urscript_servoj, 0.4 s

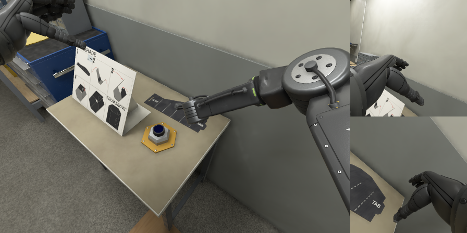R joints 98 8 -135 86 48 -75 131, 614 -107 131, 26 -17 -95, 80 -51 31, 81, tips 13 -10 103, 18 89 104, 3 90 105, -11 90 102, -24 88 86. L joints 31 61 5 140 54 -59 86, 468 214 521, 56 -73 -39, -80 -36 -48, 81, tips 13 10 103, 18 -89 104, 3 -89 105, -11 -90 102, -24 -88 86. Torso joints 755. Base. Head 3 49. Camera 132 6 646, 66 3 -75, 5 -100 0
servoj([1.7121, 0.1450, -2.3564, 1.5031, 0.8408, -1.3015, 2.2905]) # right
rq_move(0) # right
set_thumb([0.013, -0.010, 0.103]) # right
set_index([0.018, 0.089, 0.104]) # right
set_middle([0.003, 0.090, 0.105]) # right
set_ring([-0.011, 0.090, 0.102]) # right
set_little([-0.024, 0.088, 0.086]) # right
servoj([0.5420, 1.0649, 0.0953, 2.4381, 0.9362, -1.0212, 1.4936]) # left
rq_move(0) # left
set_thumb([0.013, 0.010, 0.103]) # left
set_index([0.018, -0.089, 0.104]) # left
set_middle([0.003, -0.089, 0.105]) # left
set_ring([-0.011, -0.090, 0.102]) # left
set_little([-0.024, -0.088, 0.086]) # left
set_torso([0.755])
set_base([0.000, 0.000, 0.0000])
set_head([0.0511, 0.8514])

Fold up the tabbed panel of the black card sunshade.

servoj([0.7713, 1.0345, -0.3805, 2.3758, 0.9177, -0.9503, 0.6449]) # left
set_base([0.000, 0.000, 0.0002])
